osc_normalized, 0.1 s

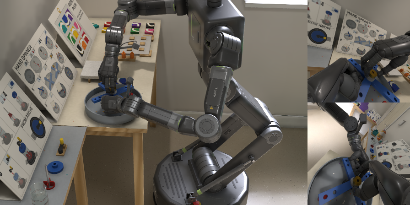R 456 51 111, 0 -1 -100, 39 92 -1, 34, tips 15 23 124, 24 71 125, 6 71 125, -10 40 61, -21 39 56. L 466 85 74, -15 -85 -50, -98 17 0, 0, tips 21 -44 80, 17 -49 125, 6 -44 74, -10 -41 66, -22 -39 60. Base. Camera 571 1677 1162, -15 -81 -57, -98 18 0

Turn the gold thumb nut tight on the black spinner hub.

[0.000, -0.002, 0.003, -0.001, 0.010, 0.251, 0.30, 0.000, 0.000, 0.000, 0.000, 0.000, 0.000, 0.000, 0.000, 0.000, 0.000, 0.001, 0.007, 0.000, 0.000, 0.000, 0.000, 0.000, 0.000, 0.000, 0.000, 0.000, 1.00, 0.000, 0.000, 0.000, 0.000, 0.000, 0.000, 0.000, 0.000, 0.000, 0.000, 0.000, 0.000, 0.000, 0.000, 0.000, 0.000, 0.000, 0.000]
